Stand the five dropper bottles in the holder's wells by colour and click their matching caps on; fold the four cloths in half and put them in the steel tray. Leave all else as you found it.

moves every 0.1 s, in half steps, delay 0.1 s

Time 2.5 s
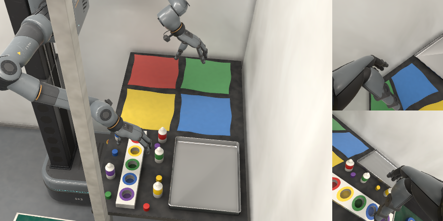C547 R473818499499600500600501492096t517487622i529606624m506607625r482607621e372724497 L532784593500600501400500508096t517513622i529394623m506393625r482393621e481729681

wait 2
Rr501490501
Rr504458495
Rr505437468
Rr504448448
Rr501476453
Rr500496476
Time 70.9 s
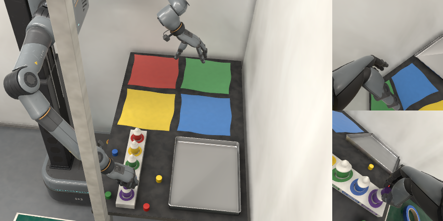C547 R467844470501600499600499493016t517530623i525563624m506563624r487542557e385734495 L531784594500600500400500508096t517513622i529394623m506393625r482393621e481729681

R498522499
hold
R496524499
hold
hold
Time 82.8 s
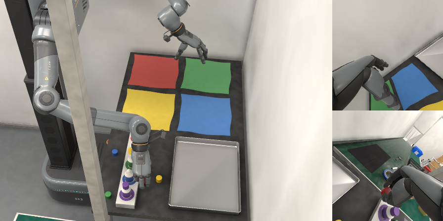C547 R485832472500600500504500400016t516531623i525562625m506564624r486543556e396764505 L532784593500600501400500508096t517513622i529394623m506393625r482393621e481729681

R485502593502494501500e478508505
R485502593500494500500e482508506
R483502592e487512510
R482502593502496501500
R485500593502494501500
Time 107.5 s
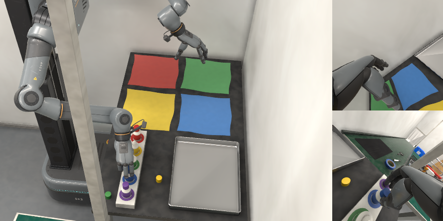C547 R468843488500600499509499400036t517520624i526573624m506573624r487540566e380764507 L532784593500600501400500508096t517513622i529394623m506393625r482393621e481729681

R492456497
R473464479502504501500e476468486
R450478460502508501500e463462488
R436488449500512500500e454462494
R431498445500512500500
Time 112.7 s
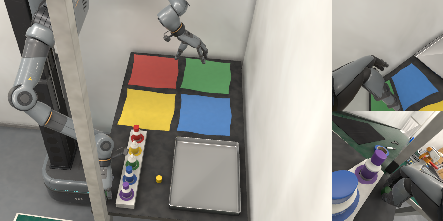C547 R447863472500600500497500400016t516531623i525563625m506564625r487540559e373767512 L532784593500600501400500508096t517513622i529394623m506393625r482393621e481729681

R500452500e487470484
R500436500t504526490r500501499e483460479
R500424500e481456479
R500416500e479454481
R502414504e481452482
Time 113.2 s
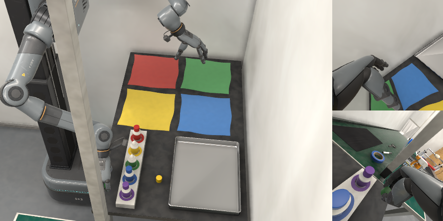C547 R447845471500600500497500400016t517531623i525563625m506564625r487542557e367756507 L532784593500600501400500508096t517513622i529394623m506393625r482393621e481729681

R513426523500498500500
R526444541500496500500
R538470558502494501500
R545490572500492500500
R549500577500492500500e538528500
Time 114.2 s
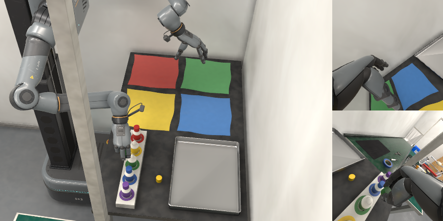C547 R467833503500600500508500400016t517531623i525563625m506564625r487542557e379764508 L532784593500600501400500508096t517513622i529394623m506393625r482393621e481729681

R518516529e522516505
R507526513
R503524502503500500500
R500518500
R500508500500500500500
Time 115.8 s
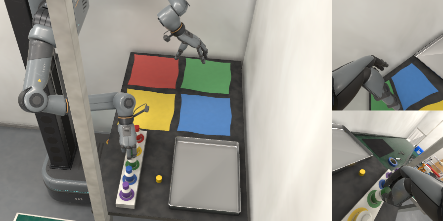C547 R470842507500600500510500400016t517531623i525563625m506564625r487542557e383769510 L532784593500600501400500508096t517513622i529394623m506393625r482393621e481729681

R500508500
R500506500
R500504500
R499504502
R499506502
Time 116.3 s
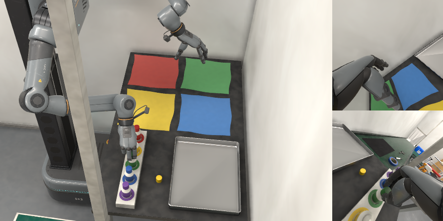C547 R470844507500600500510500400016t517531623i525563625m506564625r487542557e384770511 L532784593500600501400500508096t517513622i529394623m506393625r482393621e481729681

hold
R500506500
hold
R500500500
hold
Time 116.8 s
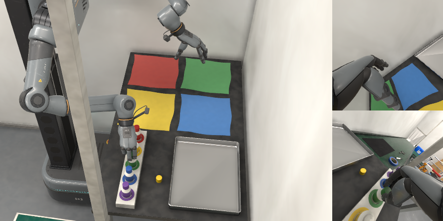C547 R471844507500600500510500400015t517531623i525562625m506564624r487542557e384770511 L532784593500600501400500508096t517513622i529394623m506393625r482393621e481729681

hold
hold
hold
hold
R498502499
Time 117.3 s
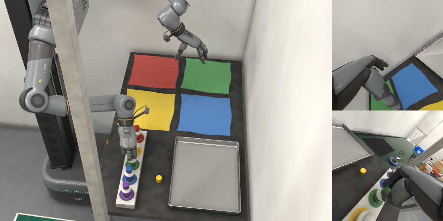C547 R471844507500600500510500400015t517531623i525562625m506564624r487542557e384770511 L532784593500600501400500508096t517513622i529394623m506393625r482393621e481729681

R498506499
R498512499
R499516502
R497520500
R498524499
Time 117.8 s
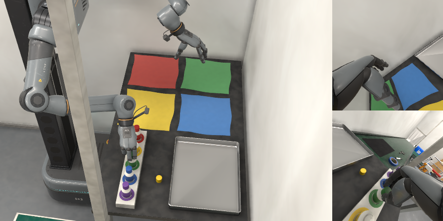C547 R471844507501600499510499400015t517531623i525562625m506564624r487542557e384770511 L531784593500600500400500508096t517513622i529394623m506393625r482393621e481729681

R498524499
R497524500
R497526500
R497528500
hold
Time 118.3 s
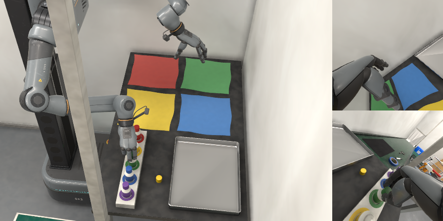C547 R471845507501600499510499400015t517531623i525561624m506563623r487542557e384771511 L531784594500600500400500508096t517513622i529394623m506393625r482393621e481729681

hold
R497528500
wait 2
R500510497502500501500
R497514500
R497512500502500501500
R496504502
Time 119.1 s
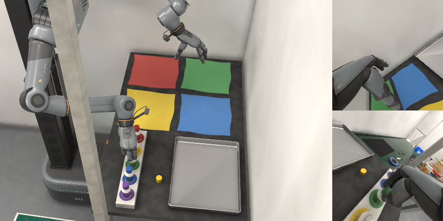C547 R471845507501600499510499400015t517530623i525561624m506563623r487542557e384771511 L532784593500600501400500508096t517513622i529394623m506393625r482393621e481729681

R497500500
R497498500
R500494500
R500494500
hold
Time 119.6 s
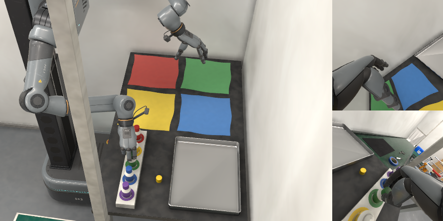C547 R470844507500600500510500400015t517530623i525561625m506563624r487542557e383770511 L532784593500600501400500508096t517513622i529394623m506393625r482393621e481729681

hold
R500498500
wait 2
R500500500
R500502500
hold
R499502502
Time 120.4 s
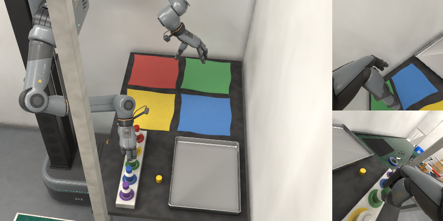C547 R470844506500600500510500400015t517530623i525561625m506563624r487542557e383770511 L532784593500600501400500508096t517513622i529394623m506393625r482393621e481729681

R499502502
hold
R500500500
hold
Rt502520493i499489496m500490496r500501499
Rt501507498i500496499m500496499r500501500
Rt500499500i500501500m500501500r500499500
Rt500499500r500499501
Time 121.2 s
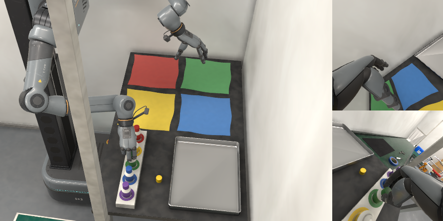C547 R470845507500600500510500400017t517529624i525562625m506564624r486542557e383770511 L532784593500600501400500508096t517513622i529394623m506393625r482393621e481729681

Rt500499500i500502500m500502500
Rt500499500i500502500m500502500
Rt500495500i501507500m500506500r500500501
Rt500491500i501510500m500509500r500499505
Rt500493500i501508500m500507500r500498506
Rt500497500m500503500r500499506
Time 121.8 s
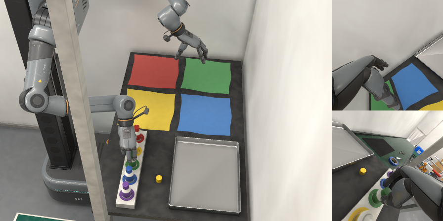C547 R470845507500600500510500400033t517522624i526571625m506572624r487541560e383770511 L532784593500600501400500508096t517513622i529394623m506393625r482393621e481729681

Ri500501500r500500505
hold
hold
hold
R500492500
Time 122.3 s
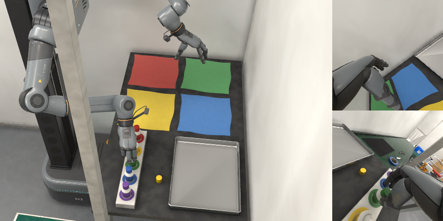C547 R470845507500600500510500400036t517520624i526573625m506573624r487540566e383770511 L532784593500600501400500508096t517513622i529394623m506393625r482393621e481729681

R502480501
R502468501
R505460497
R526464487500496500500e516486487
R549472477502492501500e534490486
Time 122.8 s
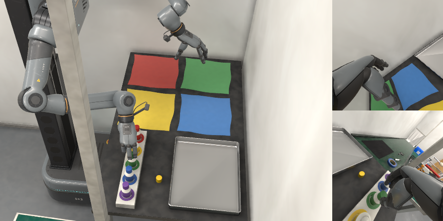C547 R473836505500600500511500401036t517520624i526573625m506573624r487541566e384768509 L532784593500600501400500508096t517513622i529394623m506393625r482393621e481729681

R565486467502490501500e547498492
R575496460500490500500e555502495
R578500460500490500500e560502499
R576502463500490500500e559502503
R562522470498490499500
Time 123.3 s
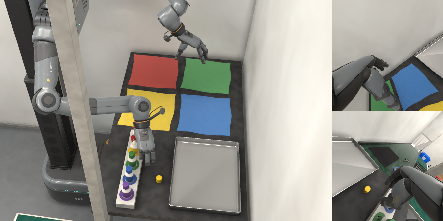C547 R493835495499600501520501402036t517520624i526573625m506573624r487541566e399768508 L532784593500600501400500508096t517513622i529394623m506393625r482393621e481729681

R546544478
R524560489501496498500
R507568498501498498500
R497564500
R497554500
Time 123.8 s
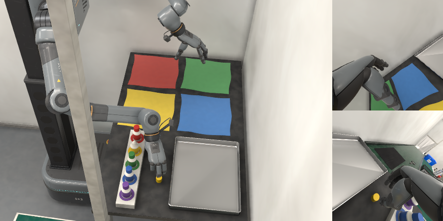C547 R499850492500600501523501403036t517520624i526573625m506573624r487541566e407773514 L532784593500600501400500508096t517513622i529394623m506393625r482393621e481729681

R497542500
R499534502
R502524501
R500516503
Re504498498
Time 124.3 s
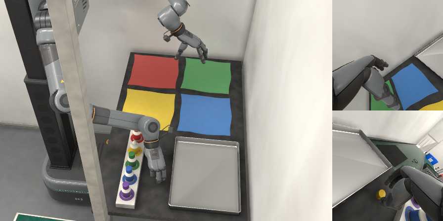C547 R499859492500600501523501403036t517520624i526573625m506573624r487541566e409776517 L532784593500600501400500508096t517513622i529394623m506393625r482393621e481729681

R498502499
hold
hold
R500506503
R503514505
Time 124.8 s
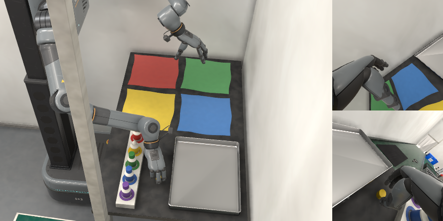C547 R499860492500600501523501403036t517520624i526573625m506573624r487541566e409776517 L532784593500600501400500508096t517513622i529394623m506393625r482393621e481729681

R503522505
R502524504
R500520500
R500514500
hold
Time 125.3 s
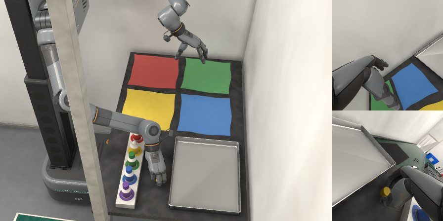C547 R499865492500600501523501403036t517520624i526573625m506573624r487541566e411778519 L532784593500600501400500508096t517513622i529394623m506393625r482393621e481729681

hold
hold
Rt500506500i499494500m500496501
hold
Ri499494500m500495500
Rt500504500i499494500m500494500
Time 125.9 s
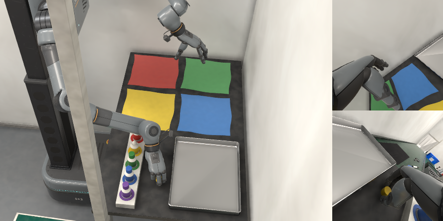C547 R499865493500600501523501403026t517526624i525568625m506570625r487541566e412778520 L532784593500600501400500508096t517513622i529394623m506393625r482393621e481729681

Rt500504500i499494500m500494500
Rt500504500i499494500m500495500
Rt500499500i499493500m500494500
Rt500506499i500496499m500497499
Rt502517495i499493497m500493497r500500498
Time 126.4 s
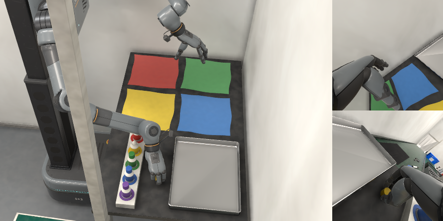C547 R499865493500600501523501403019t517526624i525561626m506563625r487541566e412778519 L532784593500600501400500508096t517513622i529394623m506393625r482393621e481729681

Rt503528490i499490495m500490495r500500497
Rt503528489i499488495m500489494
Rt503527490i499486495m500487494r500500497
R500500500m500486494r500500497
hold
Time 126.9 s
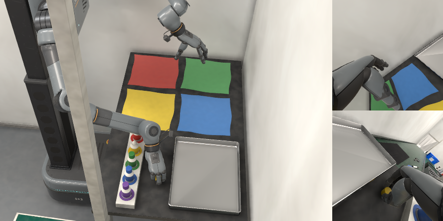C547 R499865493500600501523501403015t516530623i525561625m506563625r487541562e412778520 L532784593500600501400500508096t517513622i529394623m506393625r482393621e481729681

Rr500500497
R500494500
R500486500
R498474499r500501498
R499460502
R500442500
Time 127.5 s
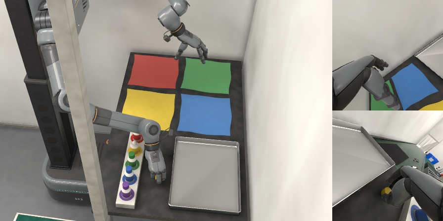C547 R499861493500600501523501403015t516530623i525561625m506563625r487541558e409776517 L532784593500600501400500508096t517513622i529394623m506393625r482393621e481729681

R500430500r500501498e484476472
R500420500e485472468
R500412500e485472470
R491418511499498502500e479474475
R476432530499494502500e469478478
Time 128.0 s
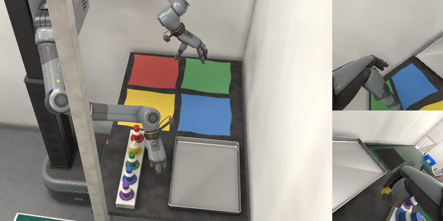C547 R499840493500600500524500403015t516530623i525561625m506563625r486542556e404769510 L532784593500600501400500508096t517513622i529394623m506393625r482393621e481729681

R460456547500492500500e457484484
R447482560500490500500
R441498568500488500500
R440502569502486501500
R444502568502488501500
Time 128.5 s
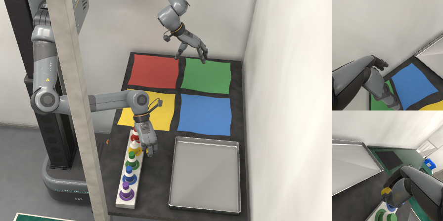C547 R487832508500600500533500406015t516530623i525561625m506563625r486542556e391767507 L532784593500600501400500508096t517513622i529394623m506393625r482393621e481729681

R447502563499488502500e466492498
R454502555499488502500
R460504547500490500500
R470512535502494501500
R485524519
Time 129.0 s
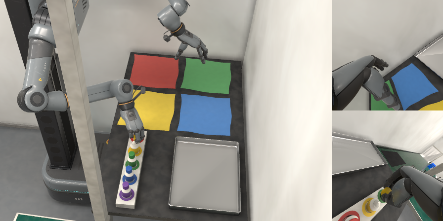C547 R474833523500600499542499409015t516530623i525561625m506563625r486542556e383766508 L532784593500600501400500508096t517513622i529394623m506393625r482393621e481729681

R494528508
R499522502
R500512500
hold
R500500500
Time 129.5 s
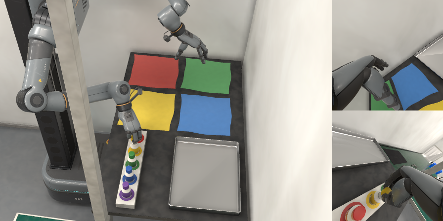C547 R472838525499600500543500410015t516530623i525561625m506563625r486542556e383768509 L532784593500600501400500508096t517513622i529394623m506393625r482393621e481729681

hold
hold
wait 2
R500502500
R500506500
R499510502
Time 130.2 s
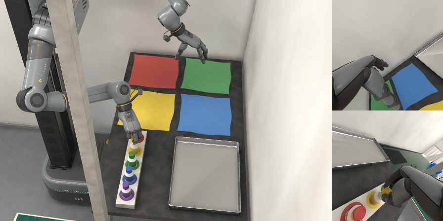C547 R472839525499600500543500410015t516530623i525561625m506563625r486542556e383768510 L532784593500600501400500508096t517513622i529394623m506393625r482393621e481729681

R499510502
R500510500
R500510500
R500510500
R500510500
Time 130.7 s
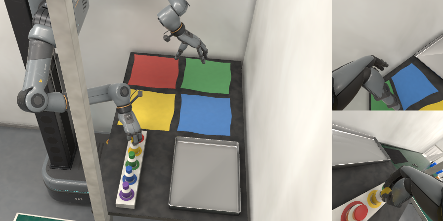C547 R472842525499600500543500410015t516530623i525561625m506563625r486542556e383769510 L532784593500600501400500508096t517513622i529394623m506393625r482393621e481729681

R500508500
R500506500
R500506500
R500506500
R499506502
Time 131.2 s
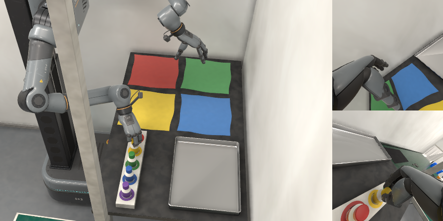C547 R472844525499600500543500410015t516530623i525561624m506563625r486542556e383770511 L532784593500600501400500508096t517513622i529394623m506393625r482393621e481729681

R499506502e502496497
hold
R500500500
hold
hold
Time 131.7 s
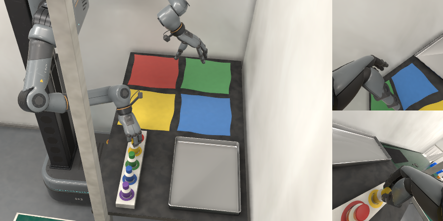C547 R472844525500600500543500410015t516530623i525561624m506563625r486542556e384769510 L532784593500600501400500508096t517513622i529394623m506393625r482393621e481729681

hold
hold
hold
R500502500
R500508500t505526491
R500514500
